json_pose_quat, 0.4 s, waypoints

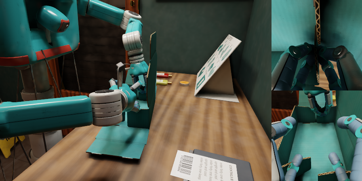R 424 -100 110, -1 97 -24, 71 -16 -68, 73, tips 0 -48 123, 48 0 123, 0 38 124, -44 0 123. L 445 102 52, 25 -1 -97, -68 71 -18, 0, tips 0 6 122, 8 0 123, 0 -7 122, -8 0 122. Base. Camera 563 -654 340, -19 92 -35, 98 20 1
{"right": {"position": [0.424, -0.100, 0.110], "rotation": [0.571, -0.724, -0.308, -0.235], "gripper": 0.073, "thumb": [0.000, -0.048, 0.123], "index": [0.048, 0.000, 0.123], "middle": [0.000, 0.038, 0.124], "ring": [-0.044, 0.000, 0.123]}, "left": {"position": [0.445, 0.102, 0.052], "rotation": [0.115, -0.379, 0.917, -0.051], "gripper": 0.000, "thumb": [0.000, 0.006, 0.122], "index": [0.008, 0.000, 0.123], "middle": [0.000, -0.007, 0.122], "ring": [-0.008, 0.000, 0.122]}, "base": [0.000, 0.000, 0.000]}

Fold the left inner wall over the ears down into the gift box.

{"right": {"position": [0.422, -0.103, 0.094], "rotation": [0.572, -0.725, -0.309, -0.229], "gripper": 0.101, "thumb": [0.000, -0.046, 0.123], "middle": [0.000, 0.067, 0.120], "ring": [-0.077, 0.000, 0.117]}, "left": {"position": [0.445, 0.102, 0.056], "rotation": [0.106, -0.390, 0.913, -0.044], "gripper": 0.003, "thumb": [0.000, 0.009, 0.123], "index": [0.010, 0.000, 0.123], "middle": [0.000, -0.009, 0.122], "ring": [-0.010, 0.000, 0.122]}, "base": [-0.001, 0.000, 0.000]}
